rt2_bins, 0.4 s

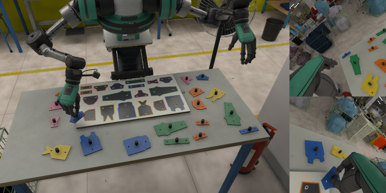R 543 -307 64, 0 0 -100, 88 -48 0, 2, tips 15 33 124, 16 57 125, 6 44 66, -10 41 57, -21 40 52. L 466 448 227, -1 -1 -100, -100 -8 1, 96, tips 15 12 123, 21 -106 124, 4 -106 125, -12 -107 122, -28 -104 102. Base. Camera 1261 -135 783, -72 14 -68, 19 98 0

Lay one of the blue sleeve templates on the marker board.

0 91 204 129 128 128 227 255 128 128 128 128 128 128 128 129 126 127 129 127 128 128 127 128 128 128 128 128 128 0 128 128 128 128 128 128 128 128 128 128 128 128 128 128 128 128 128 128
